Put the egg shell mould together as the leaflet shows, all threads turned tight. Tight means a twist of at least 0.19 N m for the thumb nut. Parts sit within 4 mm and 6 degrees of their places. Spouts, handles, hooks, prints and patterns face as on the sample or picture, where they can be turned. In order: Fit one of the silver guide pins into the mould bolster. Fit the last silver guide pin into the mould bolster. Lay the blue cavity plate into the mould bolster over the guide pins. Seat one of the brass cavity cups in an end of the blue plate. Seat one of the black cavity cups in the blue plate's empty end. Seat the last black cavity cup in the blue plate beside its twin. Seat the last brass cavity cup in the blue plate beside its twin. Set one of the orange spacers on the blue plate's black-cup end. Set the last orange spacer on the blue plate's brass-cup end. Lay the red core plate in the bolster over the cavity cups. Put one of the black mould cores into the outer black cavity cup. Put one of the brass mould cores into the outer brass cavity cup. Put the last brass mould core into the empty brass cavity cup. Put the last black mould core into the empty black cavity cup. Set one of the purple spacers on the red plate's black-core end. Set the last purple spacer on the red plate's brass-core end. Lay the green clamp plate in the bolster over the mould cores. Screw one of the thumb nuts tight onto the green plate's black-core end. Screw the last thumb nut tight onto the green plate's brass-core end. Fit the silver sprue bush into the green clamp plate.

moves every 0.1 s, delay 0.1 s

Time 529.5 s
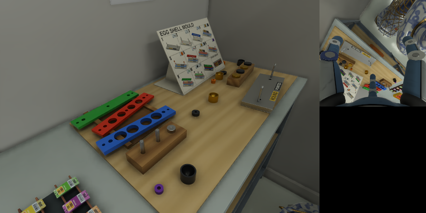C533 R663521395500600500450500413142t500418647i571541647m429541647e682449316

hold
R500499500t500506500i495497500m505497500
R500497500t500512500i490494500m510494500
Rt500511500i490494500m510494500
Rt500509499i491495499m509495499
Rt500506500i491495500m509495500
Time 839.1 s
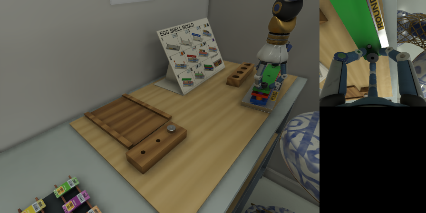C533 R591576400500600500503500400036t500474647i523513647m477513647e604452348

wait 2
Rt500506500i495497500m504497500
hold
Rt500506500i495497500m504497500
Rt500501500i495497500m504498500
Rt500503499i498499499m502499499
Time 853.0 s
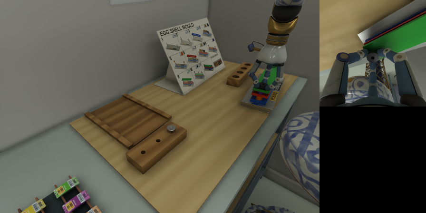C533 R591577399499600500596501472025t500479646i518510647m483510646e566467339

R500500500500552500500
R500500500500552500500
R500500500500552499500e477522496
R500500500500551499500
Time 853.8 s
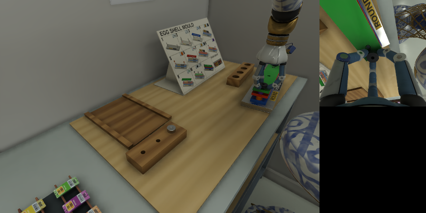C533 R591577399500600500469500405025t500479646i518510647m483510646e549485336

R500500500500518500500
hold
Rt500506497i490495495m509495495
R501500500500500500500t500505498i492496497m507496497
hold
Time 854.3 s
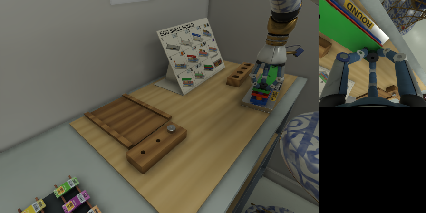C533 R591577399500600500454500411025t500479646i518510647m482510646e548486336

hold
Ri492496496m508496496
R501500500
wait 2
Rt500502499i496498498m504498498
Rt500499500i500500501m501500500
Ri501500500m499500500
Rt500498500i501501500m499501500
Rt500498500i502501500m498501500
Rt500497500i503501500m498501500
Ri503501500m498501500
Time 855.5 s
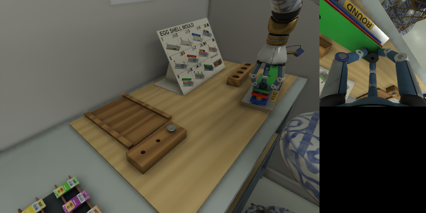C533 R591577399500600500454500411031t500476646i519512647m480512647e548486336

Ri503502500m498501500
Rt500499500i502501500
hold
R500500500500488500500
R500500500500467500500
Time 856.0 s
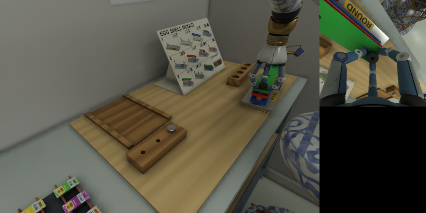C533 R591577399500600500454500411036t500474646i523513647m478513647e548486336

R500499500500453500500
R500499500500449500500e515481502
R500500500500448500500
R500500500500448500500
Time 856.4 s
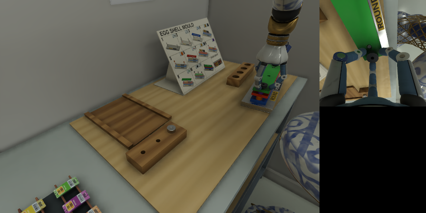C533 R591577399500600500525500403036t500474646i523513647m477513647e555477337

R500499500500449500500
R500499500500449500500
R500500500500448500500e520483503
R500500500500448500500
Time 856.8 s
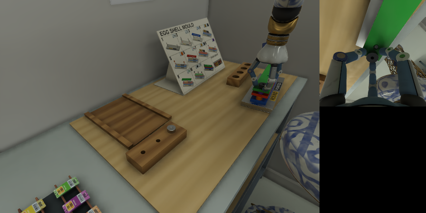C533 R591577399499600500587500450036t500474646i523513647m477513647e565468338

R500500500500448500500
R501499500500448500500
R501499500500448500500
R500500500500449500500
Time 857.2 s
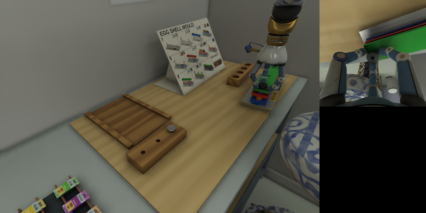C533 R591577399500600500596500528036t500474646i523513647m477513647e575461340

R500500500500449500500e519490505
R500499500500448500500
R500500500500449500500
R500500500500449500500
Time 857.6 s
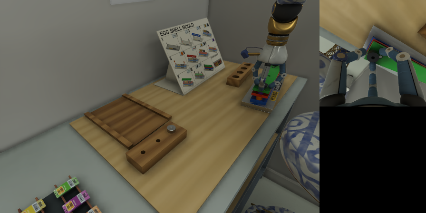C533 R591577399500600500555500583036t500474646i523513647m477513647e582458342

R500500500500449500500
R500499500500449500500
R500499500500449500500e511497503
R500500500500448500500
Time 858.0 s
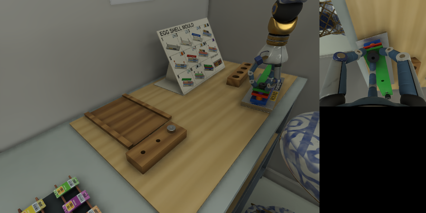C533 R591577399500600501479499598036t500474646i523513647m477513647e590455344

R500500500499448500500
R500500500499449500500
R500500500500449500500
R500499500500448500500
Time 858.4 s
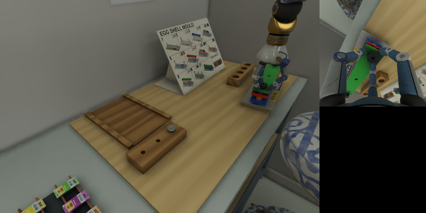C533 R591577400500600500415500553036t500474646i523513647m477513647e595454346

R500500500500448500500
R500500500500449500500
R500500500500449500500
R500499500500448500500e505499501
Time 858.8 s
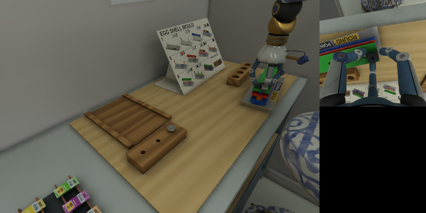C533 R591577400500600500403500477036t500474646i523513647m477513647e600453347

R500499500500448500500
R500500500500449500500
R501500500500449500500
R500500500500448500500
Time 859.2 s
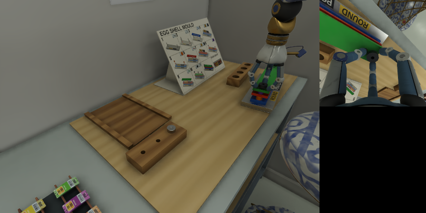C533 R591577400500600500449500414036t500474646i523513647m477513647e602453348

R500500499500460500500
R500500500500482500500
hold
hold
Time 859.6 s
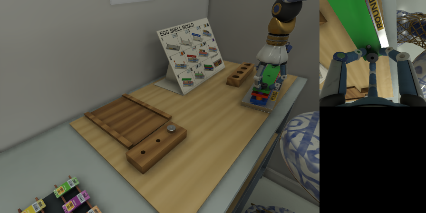C533 R591577400500600500503500400036t500474646i523513647m477513647e605453349

R500500500500500500500
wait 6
R499499500
hold
hold
hold
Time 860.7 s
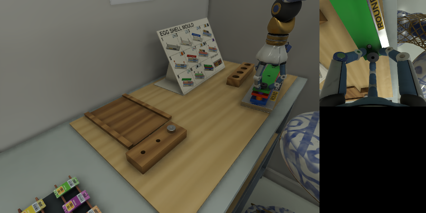C533 R591577400500600500503500400036t500474646i523513647m477513647e604453349

Rt500504501i495497500m505497500
hold
Rt500505500i495497500
Rt500506500i494497500m505497500
Rt500502499i498499499m501499499
Rt500504498i494496497m505497498
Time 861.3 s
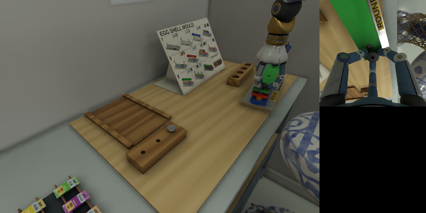C533 R591577400500600500503500400026t500479648i519511648m482510647e604453349

Rt500506497i491495495m508496496
hold
R500500500500512500500
R499500499500533501500
R499500499500547501500t500504499i494497498m505497498
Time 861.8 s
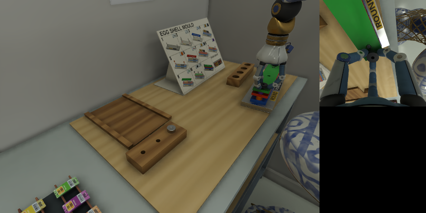C533 R591577400500600500479500402025t500479647i518510647m483510646e604453349

R500500500500551500500t500505498i493497497
R499500500500552500500i492497497m506497498e490501496
R500500500500552500500t500507497m506496497
R500500500500552500500
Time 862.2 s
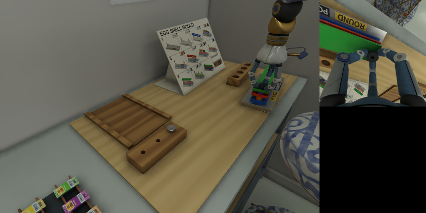C533 R591577400499600501416500446025t500479647i518510647m483510647e600453347

R500500500499552500500
R499500499499552500500m507497497
R499500499500552500500
R499500499500552500500
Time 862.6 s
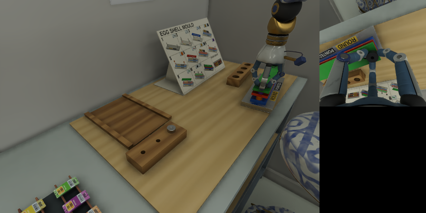C533 R591577400500600501403499523025t500479647i517510647m482510647e597453346

R499500500500552500500e488502496
R500500500500551500500
R500499499500552500500
R499500499500552500500
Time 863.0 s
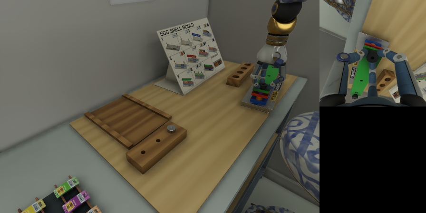C533 R591577400500600500449499586025t500479647i517511647m482510647e592454345

R499500499500552500500
R499499500500551500500t500505498i494495497e484505495
R500500500500551500500
R500500500500552500500
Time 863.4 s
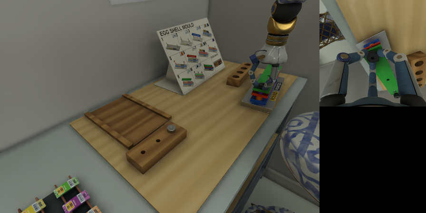C533 R591577400500600500516500599025t500480646i517511647m481511647e587456343

R500500500500552501500e480507495
R499500499500552500500m508495496
R499500499500552500500
R500500500500552500500
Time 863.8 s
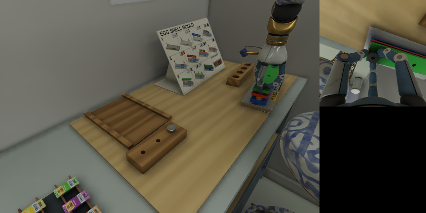C533 R591577399499600500587500549025t500480646i518511647m482511647e576460341

R500500500500552500500i492495496
R499499500500551500500
R500499500500551500500m507495497
R500500500500552500500e475519494
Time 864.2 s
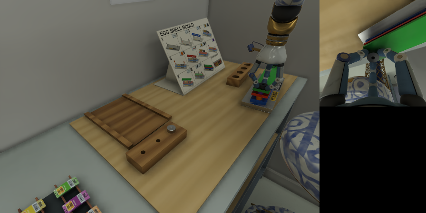C533 R591577399499600500598501482025t500480646i518511647m483511646e569464339

R500500499500552500500
R500499499500551500500
R500499500500552500500
R500500500500552500500
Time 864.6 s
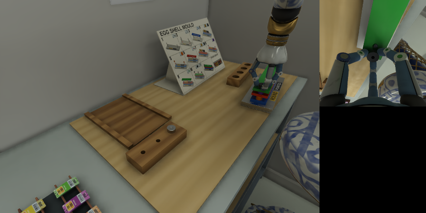C533 R590578399499600500547500412026t500479647i519510647m483511646e557475337

R500500500500552500500i491498497m505494498e480523498
R500500500500552500500t500504499i492499498m503495498
R500500500499552500500
R500499500499540500500
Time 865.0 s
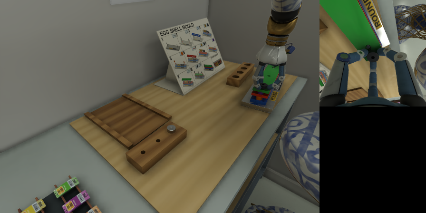C533 R590578399500600500469500405026t500478647i519509647m483511647e549484336

R500500500500519500500i492500497
hold
Rt500505498i490500496m504494497
Rt500506497i490499496m506494497
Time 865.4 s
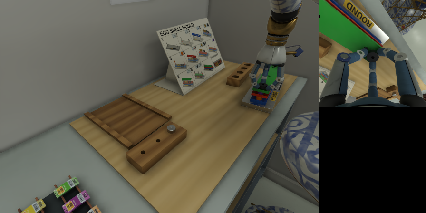C533 R590578399500600500454500411026t500479647i519510647m482510646e548486336

Rt500503499i495499499m503497499
Rt500500501i500500501m500501500
Rt500499500i501500500m499501500
Rt500498500i501501500m498501500
Rt500498500i502502500m498501500
Rt500497500i503502500m497501500
Rt500497499i504503499m497502500
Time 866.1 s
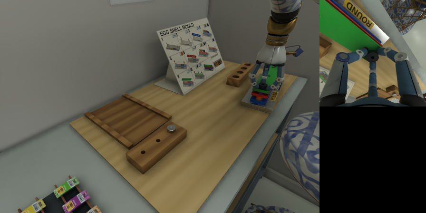C533 R590578399500600500454500411031t500476647i521511647m480512647e548486336

Ri503503499
Ri501502500m498501500
hold
R500499500500488500500i499500500
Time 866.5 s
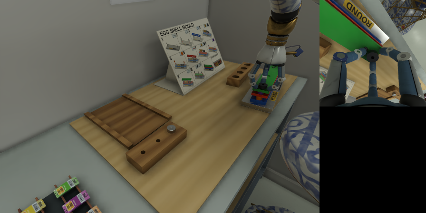C533 R590578399500600500454500411037t500473646i524514647m478513647e548486336

R501500500500467500500e508489501
R501500500500453500500
R500500500500449500500
R500499500500449500500
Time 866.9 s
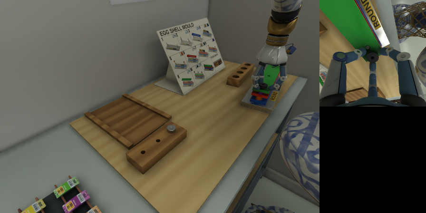C533 R591578399500600500495500400037t500473646i523514647m477513647e551482336

R500499500500449500500e517481502
R500500500500448500500
R500500500500448500500
R500499499500449500500
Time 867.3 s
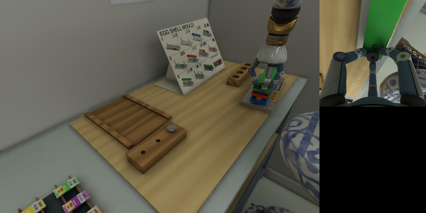C533 R591578399500600500568500427037t500473646i523514647m477513647e559472337

R500499500500449500500
R500500500500449500500e521484505
R500500500500449500500
R500500500500449500500
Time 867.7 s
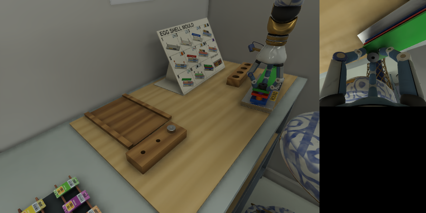C533 R590578399500600500600500497037t500473646i523514647m477513647e569464339

R501500500500449500500
R500499500500449500500e521490505
R500499500500449500500
R500500500500448501500
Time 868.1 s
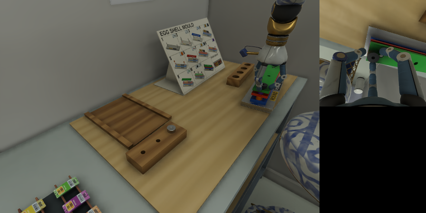C533 R590577399500600500565500576037t500473646i523514647m477513647e582458342

R500500500500448501500
R500500500500449500500e514496504
R500500500500450499500
R500499500500449500500
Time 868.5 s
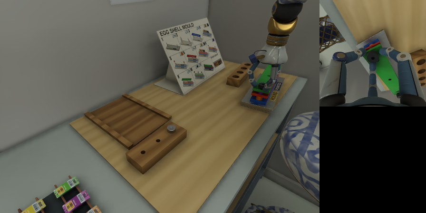C533 R591578399500600500491500600037t500473646i523514647m477513647e589455344

R500499500500449500500
R500500500500460500500
R500500500500481500500
hold
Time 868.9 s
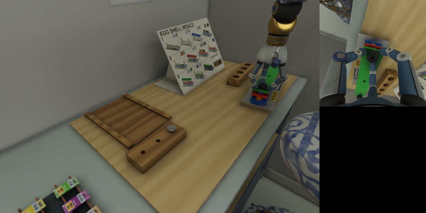C533 R591577399499600501433499574037t500473646i523514647m477513647e594454345

hold
hold
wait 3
Rt500504500i496497500m504497500
hold
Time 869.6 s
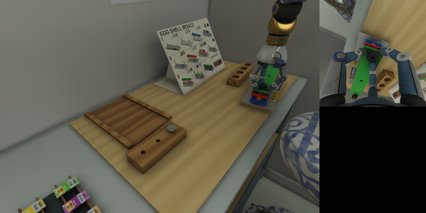C533 R591577399499600501432499573037t500474646i523514647m477513647e594454345

Rt500504500i496497500m504498500
Rt500504500i495497500m505498500
Rt500504500i495498500m501500500
Rt500502501i499500500
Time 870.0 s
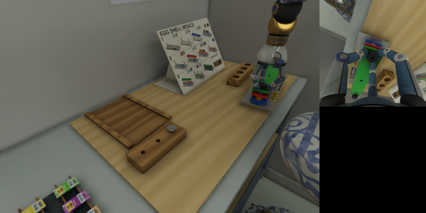C533 R591577399499600501432499574027t500479647i518510647m480511647e594454345

Rt500502499i495498498m506497498
Rt500503498i495497497m507496497
R500500501500511500500
R500500501500530500500
R500500500499543500500m505496498e486504497
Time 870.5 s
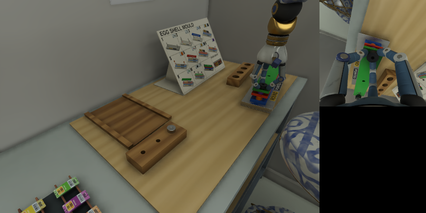C533 R591577400500600501449499586026t500478646i519508647m483512647e592454345

R500500500499547500500i494500498m503495498
R501500500500548500500i493501498m502492498
R501500500500548500500t500505498i493500498m504492497
R500500500500548500500t500504498i494501498m503494498
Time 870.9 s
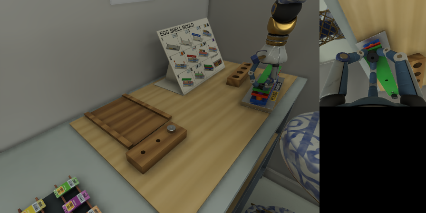C533 R591577400499600500511500599026t500479646i519509647m482512647e587456344

R500500500500547500500i493499498m504495498e482506494
R500500499500547500500i494499498
R500500500500548500500t500504499
R500500500500548500500
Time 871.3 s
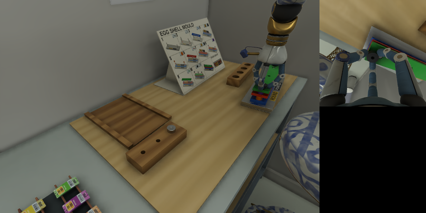C533 R591578400499600500574501567026t500479646i518510647m482510647e580459342

R500500500500548499500t500503499
R500500499500547500500m503494498e476513494
R500500500500547500500t500504499i494498498m505495498
R500500500500547500500t500503499m504495498
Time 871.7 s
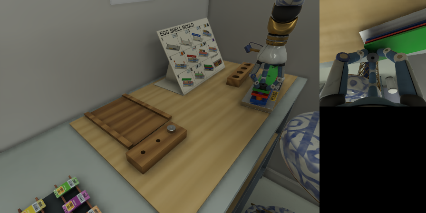C533 R591578400499600500600501490026t500479646i519509647m481510647e568465339

R501500500500547500500
R501500500500537500500t500504498i492499497m506495497
R500500500500517500500t500503499i494500498m504496498
R500500500500504500500t500504499i493500498m504494498
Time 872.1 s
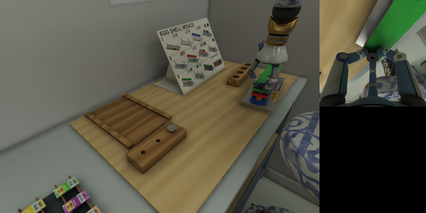C533 R591578400499600500582501443026t500479646i518509647m482511647e562470338

hold
Rt500505498i493499497m505494497
Rt500502499i497498499m503498499
Rt500499500i501499500m501501500
Rm500502500
Rt500498500i502500500m499502500
R500500500t500498500i502501500m498502500
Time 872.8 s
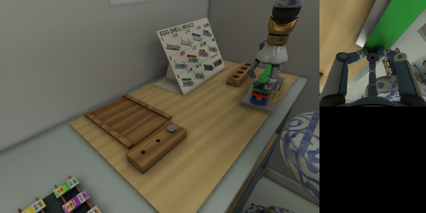C533 R591578400499600500582501442029t500477647i519511647m480511647e562470338

Rt500497500i503501500m497502500
Ri503502500m497502500
Rt500498500
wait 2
R500500500500490500500
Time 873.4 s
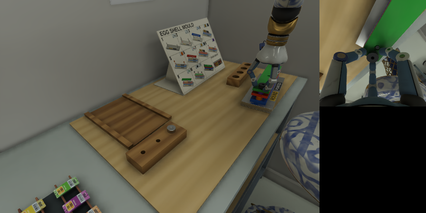C533 R591578400499600500582501442037t500474647i523513647m477513647e562470338

R500500500500471500500
R500500500500458500500
R500499500500454500500m501500499
R500499500500454500500e519488503
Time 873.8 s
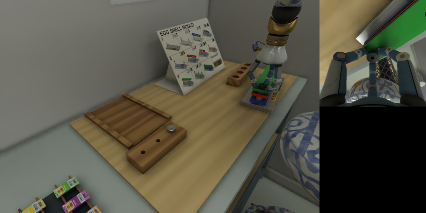C533 R591578399499600500597501477037t500474647i522513647m475512647e567466339

R501500501500454500500m504502499
R500500501500454500500m503502500
R500499500500453500500m501500500
R500499499500454500500
